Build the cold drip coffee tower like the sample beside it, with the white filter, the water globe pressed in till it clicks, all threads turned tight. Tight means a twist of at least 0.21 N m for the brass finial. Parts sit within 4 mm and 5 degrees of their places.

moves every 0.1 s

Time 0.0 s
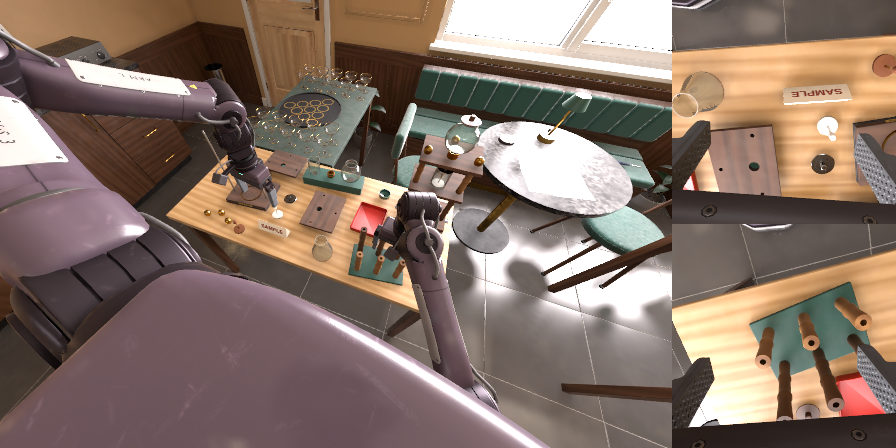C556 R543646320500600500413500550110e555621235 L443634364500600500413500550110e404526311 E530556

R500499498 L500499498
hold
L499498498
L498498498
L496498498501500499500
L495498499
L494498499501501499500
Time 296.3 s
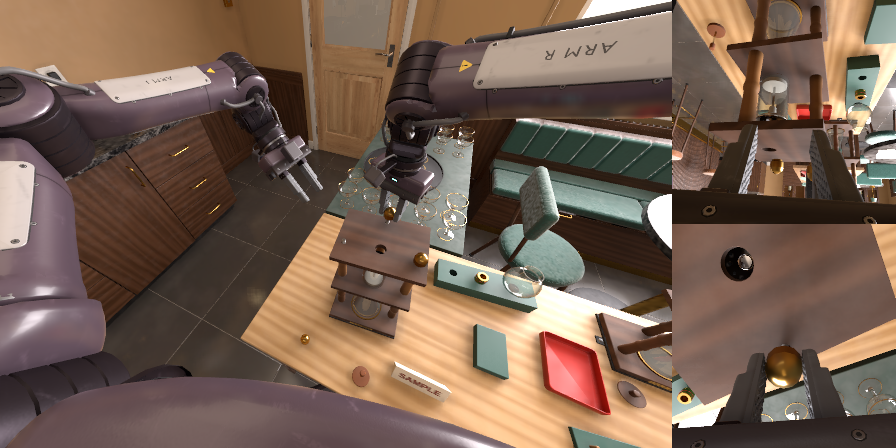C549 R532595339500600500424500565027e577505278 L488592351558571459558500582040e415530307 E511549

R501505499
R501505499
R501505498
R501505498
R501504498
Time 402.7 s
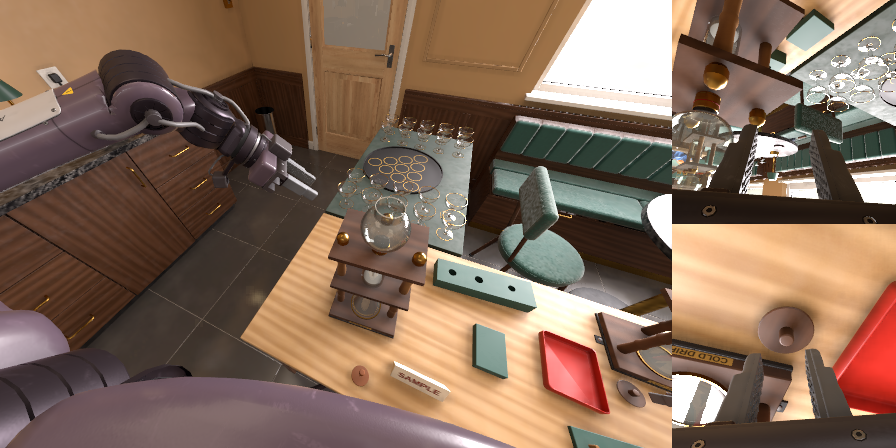C549 R696671262500597526400500501032e633560222 L489579342569571512484500599040e384540283 E511549

hold
hold
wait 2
R497498499
hold
R498498499
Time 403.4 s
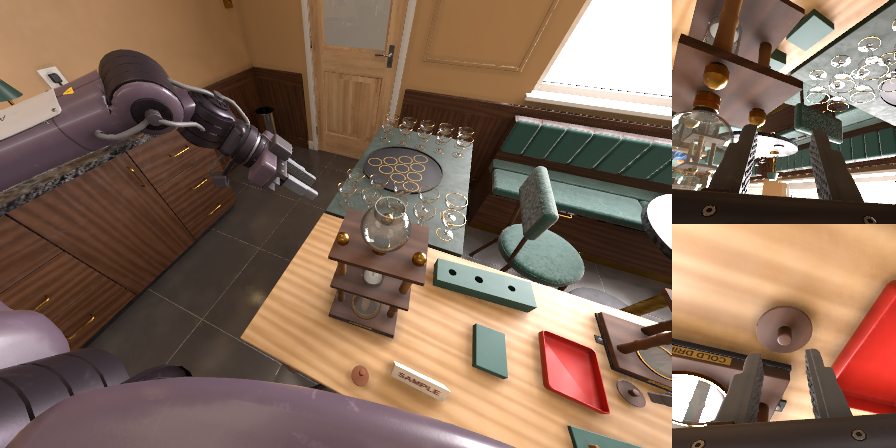C549 R696670262500597526400500501032e633560221 L489579342569571512484500599040e384540283 E511549

hold
hold
R499504501
R499510502
R499517503
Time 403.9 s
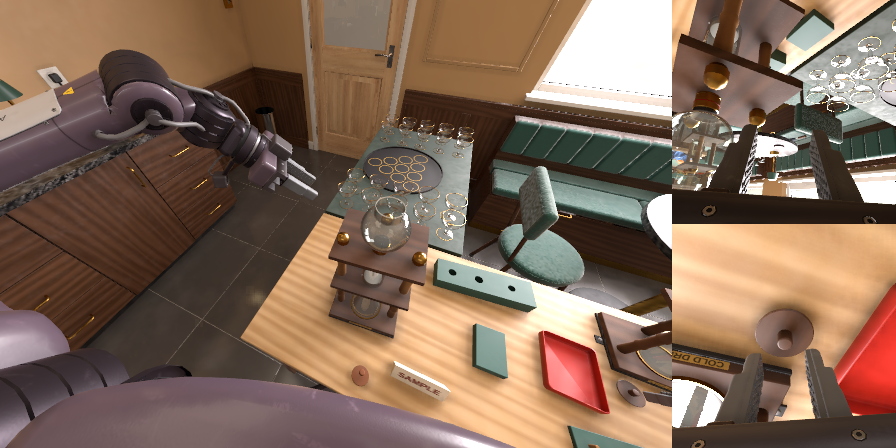C549 R696674263500597526400500501032e633561223 L489579342569571512484500599040e384540283 E511549

R499521505
R499519505
R498515503
R499511502
R499507501
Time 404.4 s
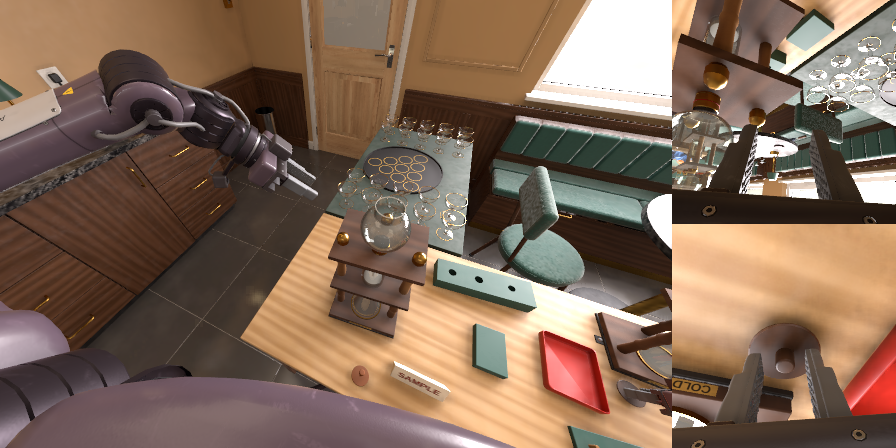C549 R696683265500597526400500501032e631570229 L489579342569571512484500599040e384540283 E511549

R499503500
hold
hold
R499498500500500499468
hold
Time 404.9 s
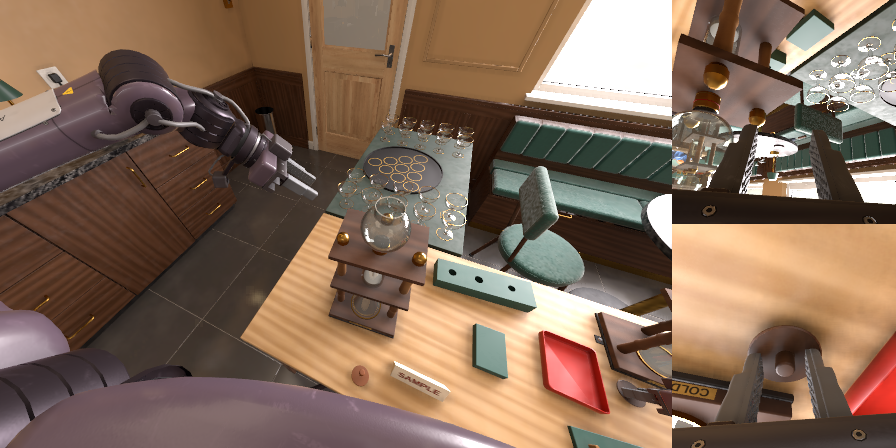C549 R696684265501597526400500501032e631571230 L489579342569571512484500599040e384540283 E511549

hold
hold
hold
hold
hold
hold
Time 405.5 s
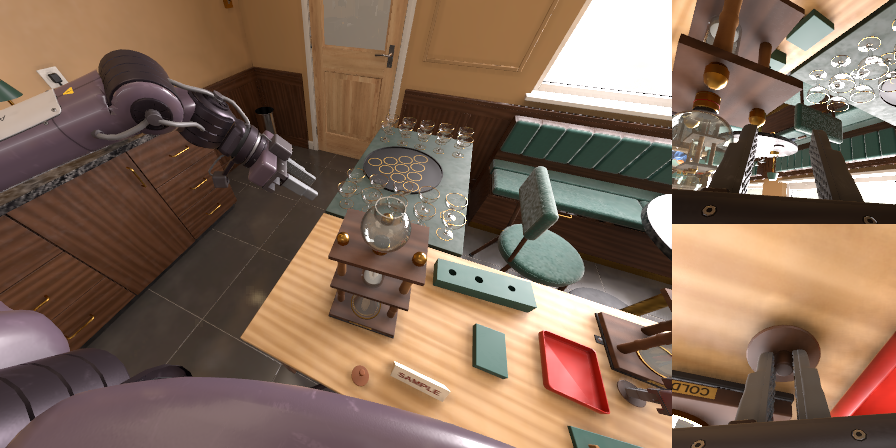C549 R696684265501597526400501501013e631571230 L489579342569571512484500599040e384540283 E511549

R498492499
R497485499
R491478497
R481474496501499500500
R467472495501498501500
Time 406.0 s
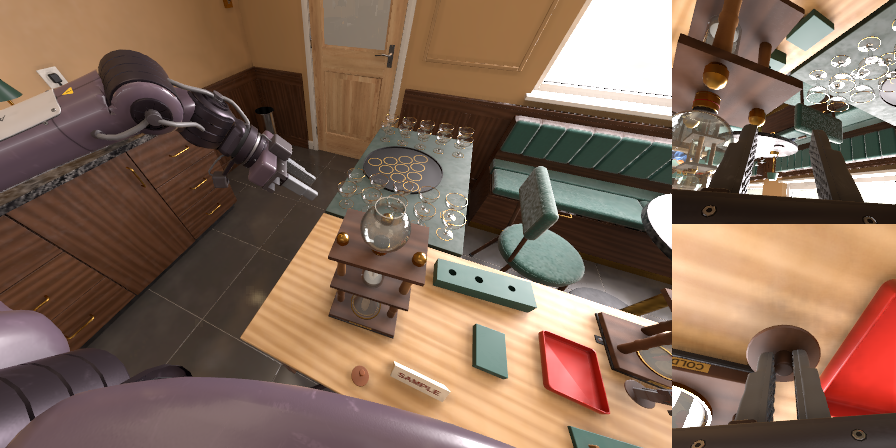C549 R690674264501596526400501500013e633561221 L489579342569571511484500599040e384540283 E511549

R457472496500496501500
R452472498500495500500
R450474502500496500500
R451475508500496501500
R453475514500496501500
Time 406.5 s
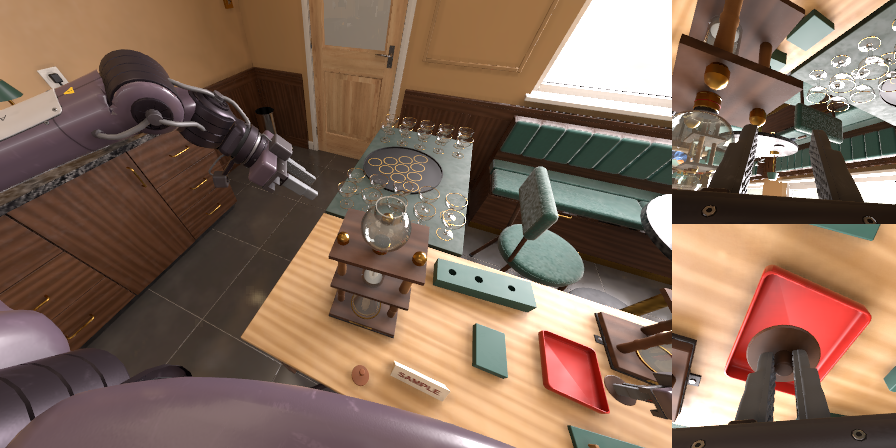C549 R664660266499596526400501492013e628551198 L489579342570571512484500599040e385540284 E511549

R455475519500496501500
R456475522500496500500
R456475523500495500500
R456475523500495501500e500505500
R456475521500496501500e501506503
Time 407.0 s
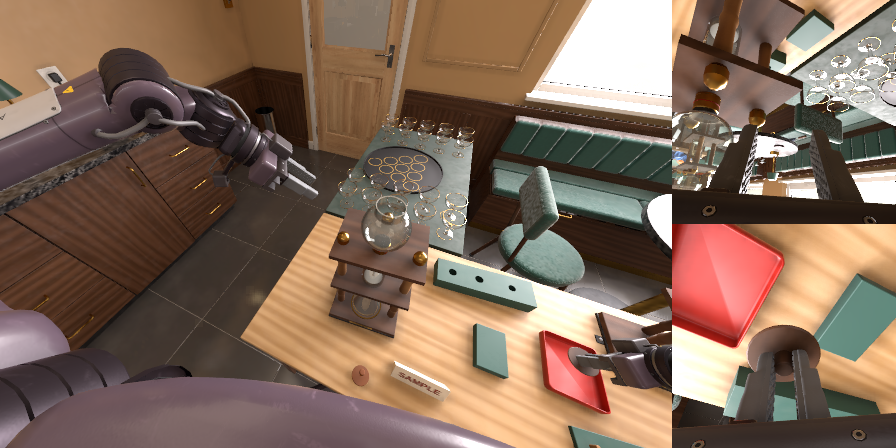C549 R642647277496597526401500484013e626550193 L490578342569571511484500599040e385540284 E511549

R455475519500496500500
R454475518500496500500
R454475517500496500500
R455474517500496500500
R455474517500497501500
